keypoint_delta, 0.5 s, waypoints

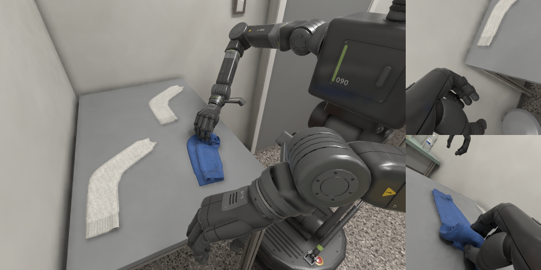R 15 501 619, -22 82 -53, -31 -58 -76, 8, tips 16 39 123, 21 63 126, 4 61 126, -13 57 123, -28 56 109. L 30 367 163, -3 98 -17, 98 0 -19, 31, tips 15 -24 124, 21 -70 125, 4 -70 125, -12 -70 122, -27 -72 109. Base. Camera 707, 0 62 78, 100 0 0

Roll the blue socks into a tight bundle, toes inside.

R478457445534525573540548578t505540476i499471487m501485493r500496499l500500500 L501500501499501498499501499t500500500m500500500r500500500l500500500 B500500500
